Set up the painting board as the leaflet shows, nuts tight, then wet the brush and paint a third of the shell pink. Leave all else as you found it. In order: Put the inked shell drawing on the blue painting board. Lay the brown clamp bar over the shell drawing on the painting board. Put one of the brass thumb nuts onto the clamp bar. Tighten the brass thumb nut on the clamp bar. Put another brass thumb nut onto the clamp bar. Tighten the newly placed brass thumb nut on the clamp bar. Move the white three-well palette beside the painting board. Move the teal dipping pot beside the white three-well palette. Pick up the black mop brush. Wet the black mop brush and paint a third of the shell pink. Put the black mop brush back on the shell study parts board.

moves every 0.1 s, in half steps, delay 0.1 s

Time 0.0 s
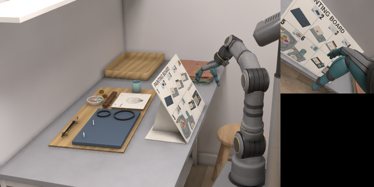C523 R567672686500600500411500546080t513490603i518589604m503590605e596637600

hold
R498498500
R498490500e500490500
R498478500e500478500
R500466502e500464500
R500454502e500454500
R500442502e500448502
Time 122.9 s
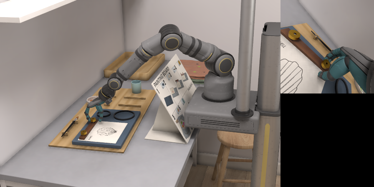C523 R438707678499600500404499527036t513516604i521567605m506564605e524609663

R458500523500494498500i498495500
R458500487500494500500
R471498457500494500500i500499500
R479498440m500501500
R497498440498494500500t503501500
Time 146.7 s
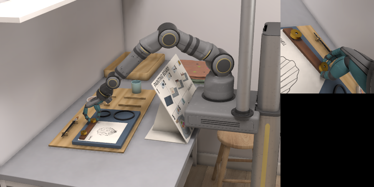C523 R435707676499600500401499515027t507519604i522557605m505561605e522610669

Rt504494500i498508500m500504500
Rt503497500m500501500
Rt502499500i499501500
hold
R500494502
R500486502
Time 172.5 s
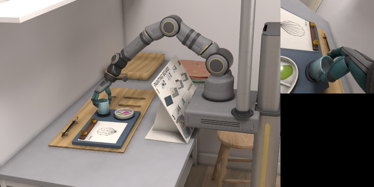C523 R445699702500600500413500452051t513508605i520571605m506571606e528608698

R500506502t500511499
R500510502498500500500t500509499m500496499
R500514502t500507500i500496500m500497500
R500514502
R500510502t500506500
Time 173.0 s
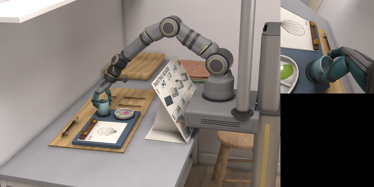C523 R445701702500600499413499451050t513508604i520571605m505571605e527609699

Rt500507500
Rt500509499m500496499
Rt500510499i499495499
hold
Rt501509500i499495500
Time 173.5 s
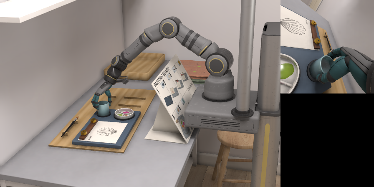C523 R445702702500600499413499452050t513508604i520571605m505571605e527610700

Rt501507500i500496500m500497500
R502500500t500503500i500498500m500499500
Rt500501500i500499500m500499500
Rt500499500i500501500m500501500
Rt500499500i500502500m500502500
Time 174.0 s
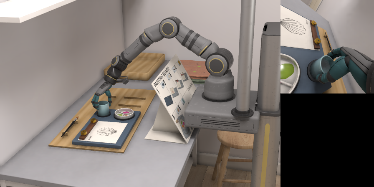C523 R445702702500600499413499452052t513507605i520571605m505572605e527609700

Rt500498500i500502500m500503500
Rt500497500i500503500m500503500
Rt500492500i500507500m500507500
Rt500494500m500505500
hold
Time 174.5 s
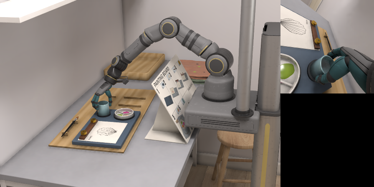C523 R445702702500600499413499452060t513503605i520575605m505576606e527609700

hold
R500496502
R500488502
R500476502
R500460500
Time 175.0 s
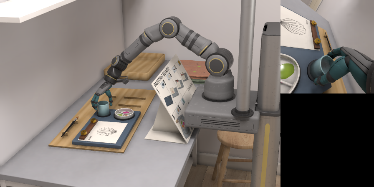C523 R445702702500600499413499452067t513499605i520579605m505579605e527609700

R500454500
R500458500
R500468500
hold
hold
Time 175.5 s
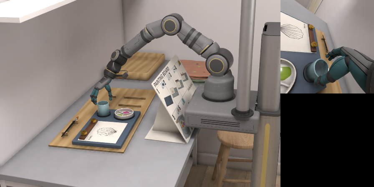C523 R445694702500600499413499452067t513499605i520579605m505579605e529605698

hold
hold
hold
Rt500498500i498503500m499492499
Rt500494500i496506500m499472488
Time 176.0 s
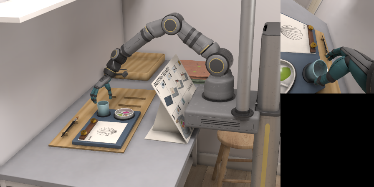C523 R445693702500600499413499452067t513499605i520579605m505579605e529605698

Rt500492499i494508499m499460469
Rt500493499i495506499m500470463
Rm501485473
Rm501496486
Rt500499500i499500500
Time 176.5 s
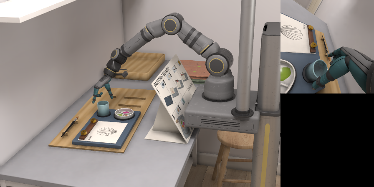C523 R445693702500600499413499452060t513490604i514588604m505538568e529605698

Rm500499496
R498498498500504500500t500504501i499495501
R491498495500512504500t500509500i500490497
R476496487499526508500t500511496i500489494
R461494474498544514500t500513489i500488487
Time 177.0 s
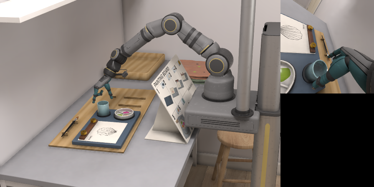C523 R444693702499600499412499453053t513494604i513582605m505536563e529605697

R445492464496560521500t500512487i500489489
R435492457495568525500t500510490i500490493
R428500452497568525500t501511495i501490498
R424514451496560521500t501510498i501489499
R419528449498550516500t501511500i501495500
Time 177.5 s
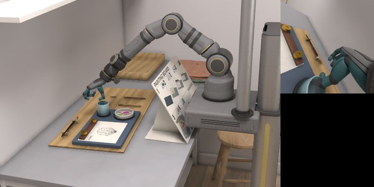C523 R432693694485599500401485493023t513514591i514563592m505536563e527605691

R422542451499538512500t501507500i501495500
R421548449501528512500t500499499i501497499m500500499e447578410
R419548447503522510500t499494500i500498500m500501500e451590447
R421548449503520510500t500499500e457598481
R435542459501518506500t500503500
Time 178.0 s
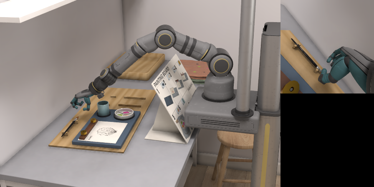C523 R416701684477597504404477516016t514518591i515556591m505537562e517620678

R453534473500514504500
R472520487t500503499i500496499
R485508494t501508497i502490496m500500498
Rt500501499i500498499m500499500
Rt500500501i499503501
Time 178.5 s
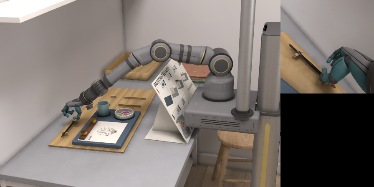C523 R409707679476597506406475524006t514525589i515550590m505537562e514630678

Ri499506502m500500501
hold
Rt500499500
R500500502
R500512502
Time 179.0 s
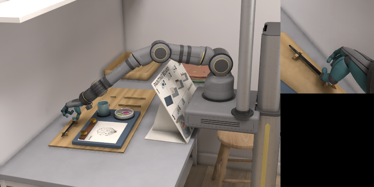C523 R408707679476597507406475523010t514523590i515556591m505537562e514630678

R500526502
R500542502500500502500
R500550502
R500546502
R500534500
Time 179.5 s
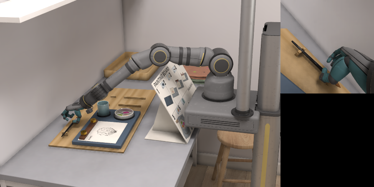C523 R408712680475597507406474523010t514523590i515556591m505537562e513634677

R502520502
hold
hold
hold
hold
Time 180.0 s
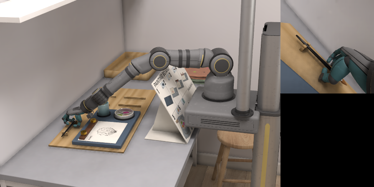C523 R408717680475597507406474523011t514523590i515556591m505537562e512637676

Rt500505500i500495500
hold
hold
Ri501495500
Ri500495500
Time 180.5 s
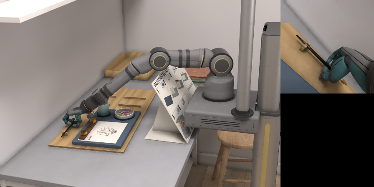C523 R408717680475597507406474523004t514527590i515552591m505537562e512637676

Rt500501500
Rt500502500i500495500
Rt500503500i500500499
Rt501501499i501498498
Rt501502498i501496497m500500497
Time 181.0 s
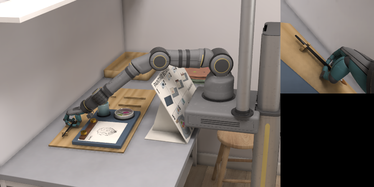C523 R408717680475597507406474523001t514529591i515548592m505537562e512637676

Ri501496498
Rt500503499i500496499
Rm500500497
R500496500
R500488502m500500497
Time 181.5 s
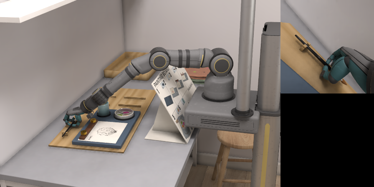C523 R408717680475597507406474523000t515529590i515547592m505537558e512637676

R500476502i501496498m500500497
R506458501494498501500t501504499i501495498
R518440502488490497500
R533432504479482496500
R545432505473476493500e530416581
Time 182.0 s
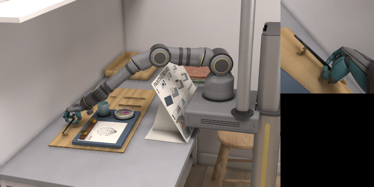C523 R409710680475597503406475522000t515529590i516546592m505537555e514629678

R553440502469472492500
R556440499465468492500
R556432499461464495500
R557422501459464495500
R559416509453464495500
